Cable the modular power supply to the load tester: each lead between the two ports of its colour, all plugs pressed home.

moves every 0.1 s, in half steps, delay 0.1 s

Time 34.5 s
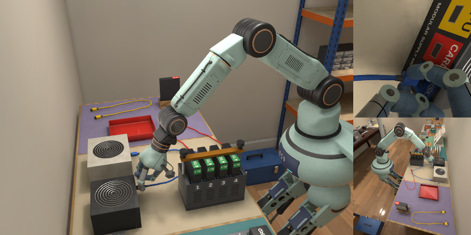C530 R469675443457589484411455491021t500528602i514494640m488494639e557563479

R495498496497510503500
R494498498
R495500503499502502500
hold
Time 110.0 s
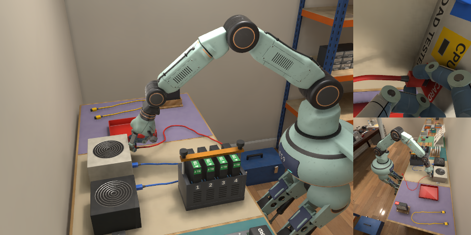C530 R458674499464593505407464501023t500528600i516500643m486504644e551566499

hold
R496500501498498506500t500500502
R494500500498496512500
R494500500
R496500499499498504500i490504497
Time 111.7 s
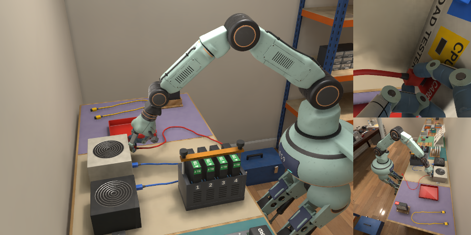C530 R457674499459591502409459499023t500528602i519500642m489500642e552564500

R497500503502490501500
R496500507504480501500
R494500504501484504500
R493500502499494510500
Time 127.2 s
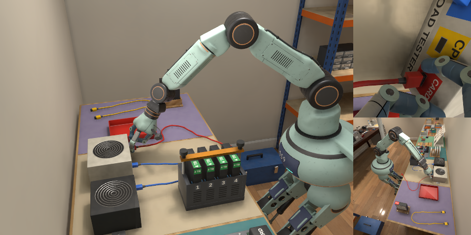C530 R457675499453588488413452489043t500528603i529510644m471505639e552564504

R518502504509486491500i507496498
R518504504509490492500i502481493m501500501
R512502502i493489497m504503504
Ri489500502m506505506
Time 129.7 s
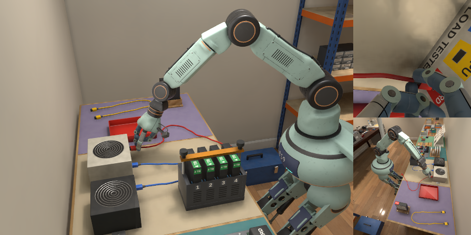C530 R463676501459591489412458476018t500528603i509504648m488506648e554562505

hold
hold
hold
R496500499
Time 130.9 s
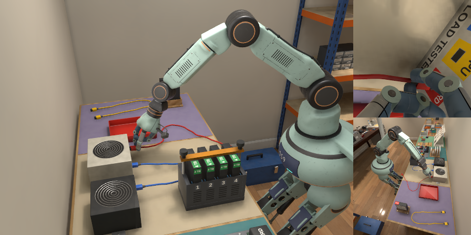C530 R462676501458590488413457476018t500529603i507502647m486506649e553563505

hold
R487496494
R487494487
R485494487
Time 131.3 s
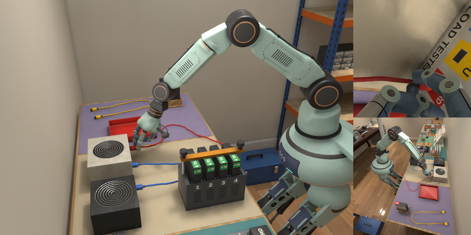C530 R462676501459590489413457476020t500529603i507504647m486508649e553563505

R483494488i506503499m508496495
R482496492499500504500i510504499m513494492
R485498493i513506500m514496493
Ri512513503m511500495
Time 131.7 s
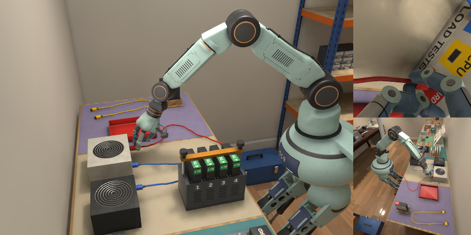C530 R461675500458590489413456477018t500528603i511500643m489500645e553563504

Ri508518506
Ri497520505
Ri491502502m502504502
Ri481498497m502506504
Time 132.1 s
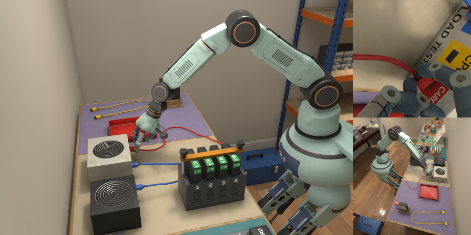C530 R461675499458590488413456476018t500529603i519506647m497499641e553563504

Ri478501495m504508504
Ri475503493m504511505
Rm503516505
Rm503520503
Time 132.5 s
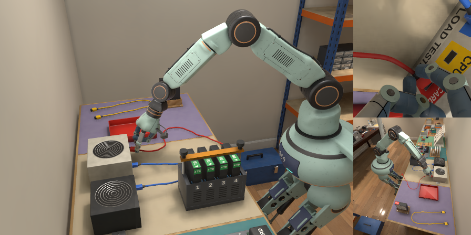C530 R461675499458590488413456476016t500529603i516504649m498497644e553562504

Rm503523500
hold
hold
Rm501503498
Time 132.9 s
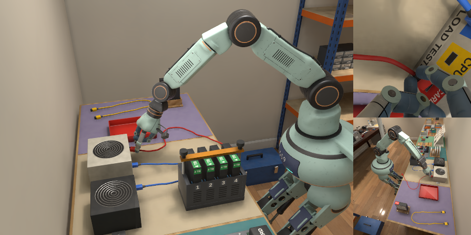C530 R462675498458590488413456476016t500529603i514506649m496500644e553562504

Rm503504497
Rm505505496
Rm507508496
Rm510511497
R487500513m512514499
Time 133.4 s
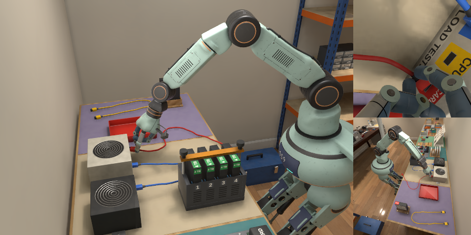C530 R461675498458590488413456476016t500529602i514504649m495498641e553562504

R485496518
R482496515
R480498510m498501503
R482500504501502504500m487489506
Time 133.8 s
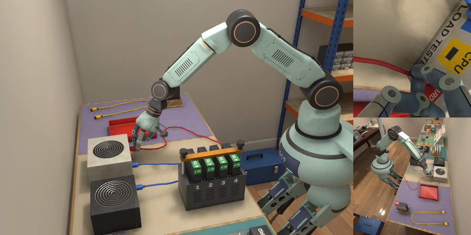C530 R460674500458590488413456476017t500529603i508496645m506511640e553563505

R482500503m483486507
R485502501m484485504
Rm490483500
Rm492481497
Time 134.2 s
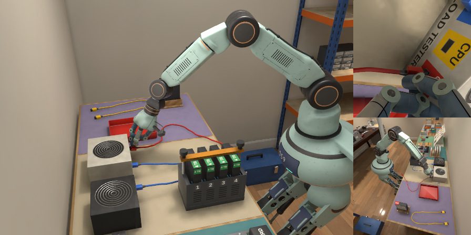C530 R458673500456589488414454477012t500529602i496494639m497506645e553563505

Rm495480494
Rm498479492
Rm501478491
R502510501m504476490
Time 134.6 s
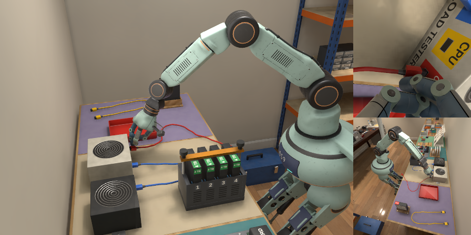C530 R457673501456589488414454477014t500528603i493493637m494504643e553563505

Rm507475489
Rm508475489
Rm508484493
Rm509485493
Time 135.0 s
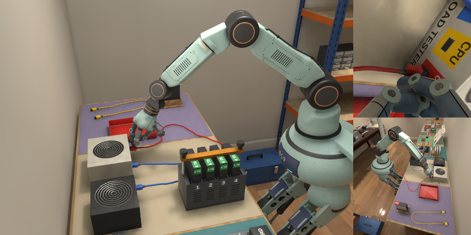C530 R458673501456589488414454477013t500529602i494490637m496501644e553563505

Rm511485492
R501506498m511485490
R498502499500500500500m511485489
R498496499m505491494
R498492499m501497497
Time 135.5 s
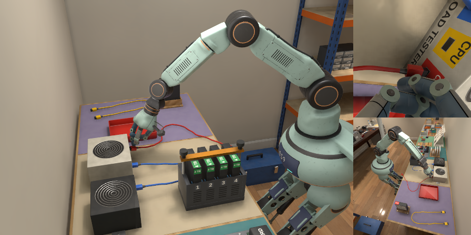C530 R458672501456589489414454477012t500529603i493491636m498502644e553563505

R500494500m500498498
Rm500497498
hold
hold
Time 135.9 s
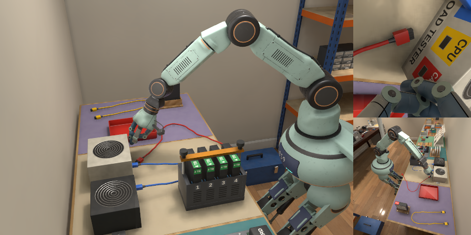C530 R458671501456589489414454477016t500529602i491498637m496509645e554562505

R509500503501486498500
R519498506501474498500
R522496503501464498500
R521494494501458496500
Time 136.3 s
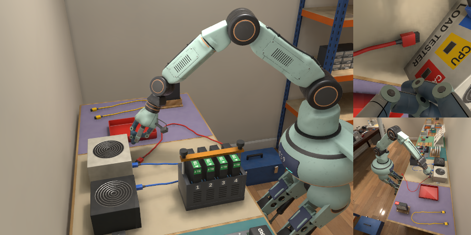C530 R461671501459589482419455462016t500529602i491498637m496509645e554561507

R516492489501456496500
R513492485501458496500
R511494485501466496500
R509494486501476498500
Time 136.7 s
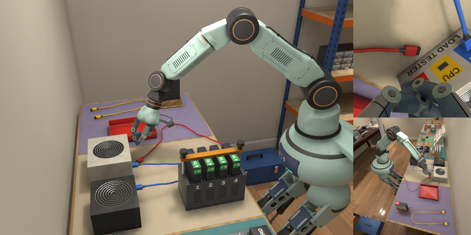C530 R465669498469591472433458439016t500529602i491498637m496509645e554562508

R505496491500488500500
R501498496500496500500
R500500500
hold
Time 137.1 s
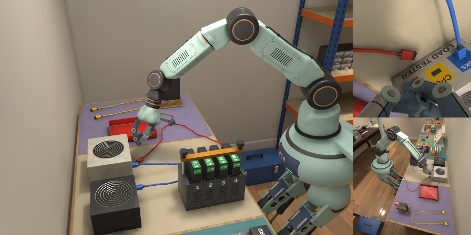C530 R465669497470591470437458435016t500529602i491498637m496509645e554562508

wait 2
Ri519507508m483503501
Ri516506505
Ri516506506
Ri516508504
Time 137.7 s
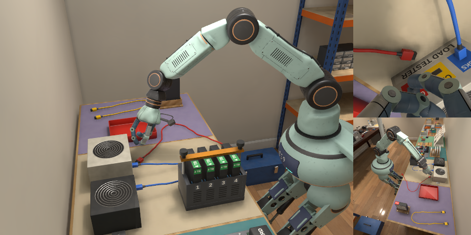C530 R465669497470591470437458435021t500529603i505503642m481511646e554562508

Ri517509504
hold
hold
hold
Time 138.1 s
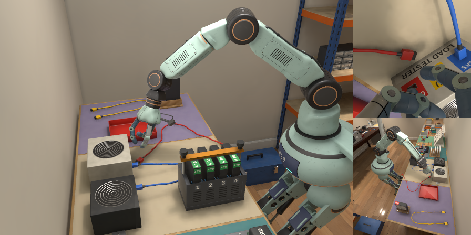C530 R465669497470591470437458435035t500529602i520512646m479512646e554562508

hold
hold
R500528500500492500500
R498556499500484500500
R497568501501482498500
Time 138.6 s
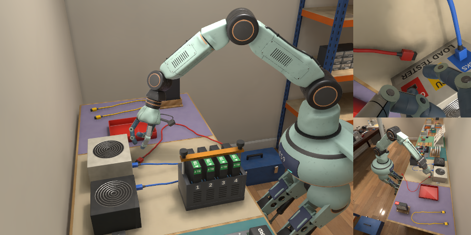C530 R465673497472591469439458433036t500529602i521512646m479512646e551566509

R497562501500484500500
R500548500500490500500
R502534501
R502516501
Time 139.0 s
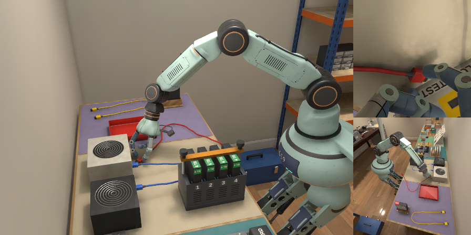C530 R465685497475591466446458427036t500529603i521512646m479512646e547573510

hold
hold
R498500499i500500501
hold
hold
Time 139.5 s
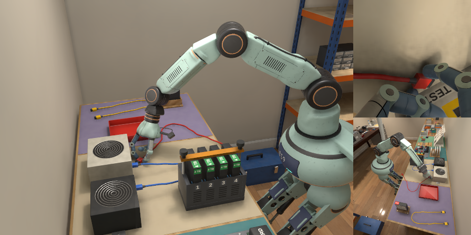C530 R465686497475591466446458427036t500529603i521512647m479512646e547573510

R498500499i499500501
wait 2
Ri501502500m505497501
Rm510494495
Ri499500499m510494495
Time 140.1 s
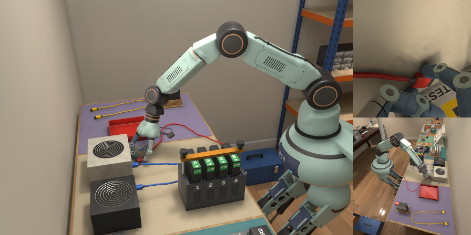C530 R465686497475591466446458427033t500529603i521513647m482511646e547573510

Ri493496499m506496498
Ri501500500m506496499
Ri495497501m510494494
Ri489493496
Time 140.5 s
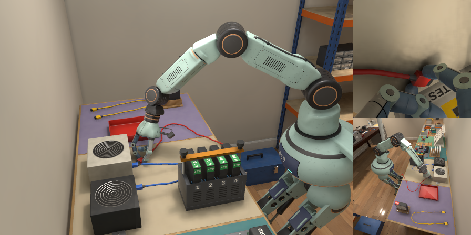C530 R465686497475591466446458427027t500528603i521513648m489505643e547573510

Ri488493495m507498495
Ri488493494m504502499
Rm504504500
Ri490493495m505504499
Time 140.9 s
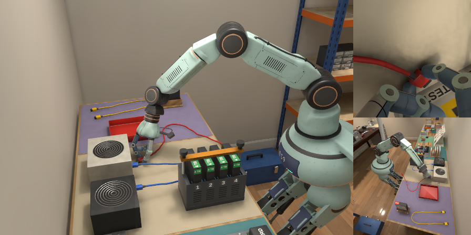C530 R465686497475591466446458427025t500529603i519511647m489502642e547573510

Ri491493496
hold
Rt500500499i502501500m495503499
Ri503502500
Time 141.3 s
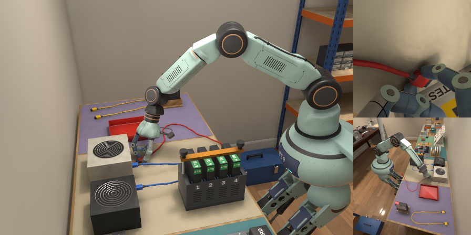C530 R465686497475591466446458427026t500529602i520511647m488504642e547573510

Ri505503500m495502499
Rt500500501i505503500m495502499
Rt500500501m495503499
Ri499500500m493505502
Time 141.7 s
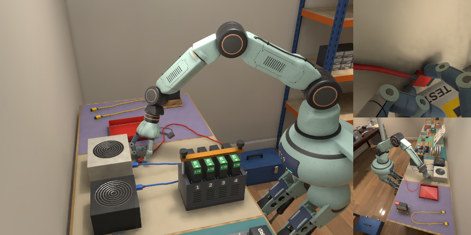C530 R465686497475591466446458427034t500529602i524514647m482507640e547573510

Ri498498500m496505503
Ri497498500m500502503
Rm500501502
Ri498499500m500501502
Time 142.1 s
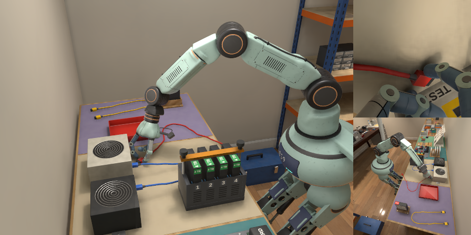C530 R465686497475591466446458427036t500529603i522513647m479511644e547573510

Ri497498500m499501502
Ri496498499
hold
hold
Ri499499499
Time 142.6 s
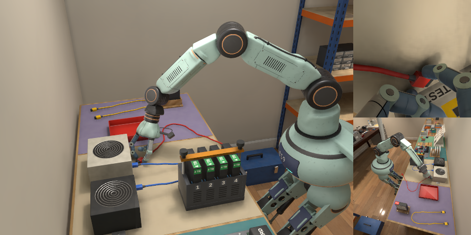C530 R465686497475591466446458427035t500529603i519511646m478512645e547573510

Ri501500500
R502500501500502500500i502501500
R506500502503506499500
R508500501503508499500i502501501
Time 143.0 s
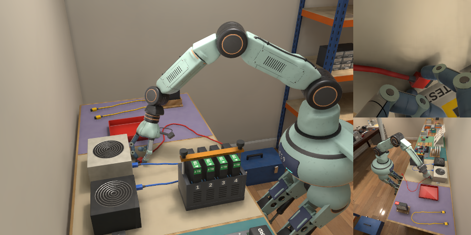C530 R465686497475591467445458428035t500529603i520512646m478512646e547573510

hold
Rm501500501
hold
R500500500
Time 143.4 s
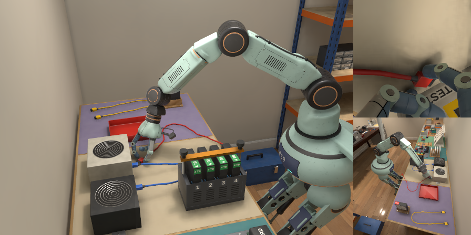C530 R466686497474591468443459429036t500529603i521512647m478512646e547572510

hold
R503500497i500500499
hold
hold
hold
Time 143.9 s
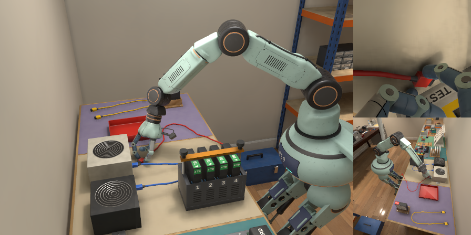C530 R466686497474591468443459429036t500529603i521512646m479512646e547572509

Ri500500501
hold
hold
R501500498
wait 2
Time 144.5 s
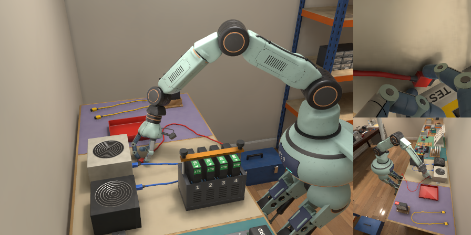C530 R466686497474591468443459429036t500529603i521512647m479512646e548572509

hold
hold
Ri494496500m506497501
Ri495497501m505497501
Rm505497501
